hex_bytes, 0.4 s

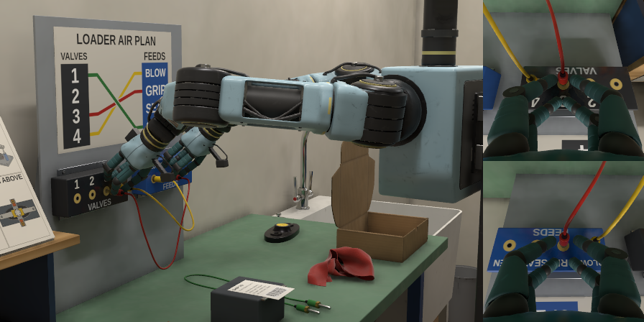R -164 274 1728, -63 70 33, -46 0 -89, 22, tips 18 -17 130, 19 21 131, -19 15 130, -19 -14 129. L -271 273 1532, -63 70 34, -48 0 -88, 16, tips 18 16 130, 19 -16 130, -19 -9 129, -19 7 129. Base. Camera 1444, 0 15 99, 100 0 0

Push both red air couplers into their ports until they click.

89D80177A83059A826DF380D83F7FF8007C28018007D280180082180789B7FC77680157A7F7E568007EA80D8008208188008248108007CF80C804800800
